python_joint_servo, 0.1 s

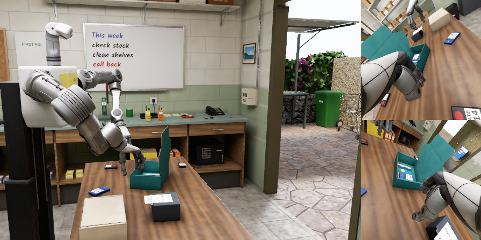R joints 65 65 -113 134 -5 -35 80, 433 -118 153, 5 7 -100, 60 80 8, 66, tips 12 9 134, 25 92 135, 7 92 135, -12 92 131. L joints 50 91 -117 131 -52 -16 103, 314 274 127, 5 -4 -100, -57 82 -6, 0, tips 22 -48 87, 19 -51 134, 6 -47 80, -11 -43 72. Torso joints 867. Base. Camera 686 -1429 619, -2 98 -17, 100 2 0
right.servo_j([1.133, 1.138, -1.966, 2.333, -0.088, -0.617, 1.391])
right.gripper.move(0.066)
right.move_thumb(0.012, 0.009, 0.134)
right.move_index(0.025, 0.092, 0.135)
right.move_middle(0.007, 0.092, 0.135)
right.move_ring(-0.012, 0.092, 0.131)
left.servo_j([0.878, 1.585, -2.045, 2.292, -0.907, -0.271, 1.791])
left.gripper.move(0.000)
left.move_thumb(0.022, -0.048, 0.087)
left.move_index(0.019, -0.051, 0.134)
left.move_middle(0.006, -0.047, 0.080)
left.move_ring(-0.011, -0.043, 0.072)
torso.move(0.867)
base.move(0.000, 0.000, 0.000)

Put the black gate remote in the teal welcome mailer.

right.servo_j([1.134, 1.137, -1.966, 2.330, -0.086, -0.615, 1.391])
right.move_index(0.025, 0.091, 0.135)
right.move_middle(0.007, 0.091, 0.135)
left.servo_j([0.712, 1.632, -1.855, 2.251, -1.093, -0.115, 1.881])
left.move_thumb(0.023, -0.047, 0.087)
left.move_index(0.018, -0.053, 0.135)
